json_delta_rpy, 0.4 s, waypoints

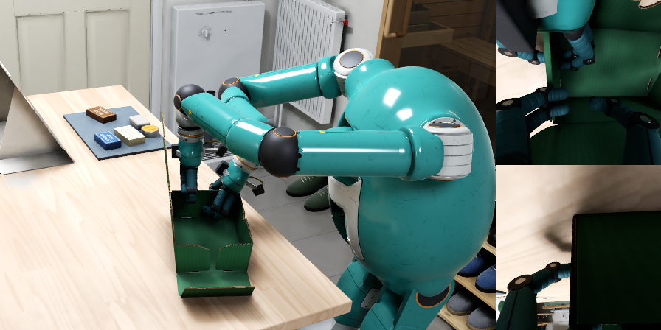R 433 -79 17, 53 -6 -85, 9 100 -1, 6, tips 0 -9 126, 12 15 130, -12 13 128. L 481 -43 76, -1 9 -100, 11 99 9, 26, tips 0 22 130, 12 -21 131, -12 -20 131. Base. Camera 761 1395 900, -25 -86 -44, -97 24 7

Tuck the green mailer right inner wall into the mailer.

{"right": {"position": {"x": -0.8, "y": 1.8, "z": -10.1}, "rotation": {"roll": -0.1, "pitch": 0.5, "yaw": 0.1}, "grip": 0.00, "thumb": {"thumb_x": 0.0, "thumb_y": 5.7, "thumb_z": -1.8}, "index": {"index_x": 0.0, "index_y": -2.5, "index_z": -3.0}, "middle": {"middle_x": 0.0, "middle_y": -6.3, "middle_z": -2.1}}, "left": {"position": {"x": 0.3, "y": 2.4, "z": -16.6}, "rotation": {"roll": 1.3, "pitch": 0.4, "yaw": 0.1}, "grip": 0.24, "thumb": {"thumb_x": 0.0, "thumb_y": -0.1, "thumb_z": 0.0}, "index": {"index_x": 0.0, "index_y": -2.4, "index_z": 1.0}, "middle": {"middle_x": 0.0, "middle_y": -6.8, "middle_z": 3.6}}}
